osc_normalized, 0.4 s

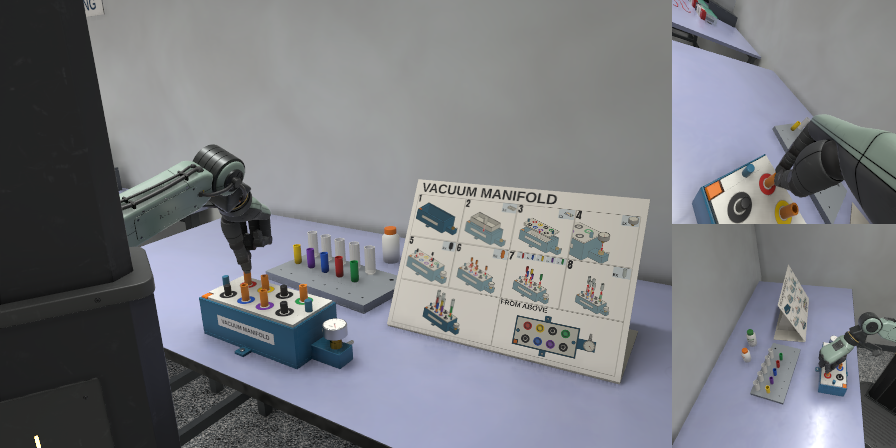R 340 -333 133, 6 -4 -100, 85 -52 7, 0, tips 18 50 149, 22 63 151, 8 53 85, -14 49 76. Base. Camera -722 -107 545, 88 -35 -31, -39 -92 -6

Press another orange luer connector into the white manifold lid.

[0.003, 0.000, -0.125, 0.000, 0.000, 0.000, 0.99, 0.003, 0.001, 0.002, 0.003, 0.001, 0.002, 0.000, 0.000, 0.007, 0.000, 0.000, 0.007, 0.000, 0.000, 0.000]
